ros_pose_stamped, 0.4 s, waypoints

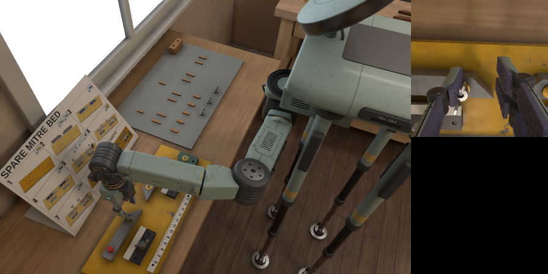R 566 474 73, 0 0 -100, 4 -100 0, 39. Base. Camera 160 802 1007, 24 -57 -79, -92 -40 1
pose: {position: {x: 0.5656, y: 0.4745, z: 0.0731}, orientation: {x: -1.000, y: -0.022, z: 0.001, w: 0.001}}
gripper: {position: 0.0392}
base: {forward: 0.0000, left: 0.0000, turn_left: 0.000}

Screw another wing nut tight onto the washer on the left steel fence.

pose: {position: {x: 0.5309, y: 0.4538, z: 0.0731}, orientation: {x: -0.991, y: -0.131, z: 0.000, w: -0.001}}
gripper: {position: 0.0387}
base: {forward: -0.0005, left: -0.0003, turn_left: 0.000}
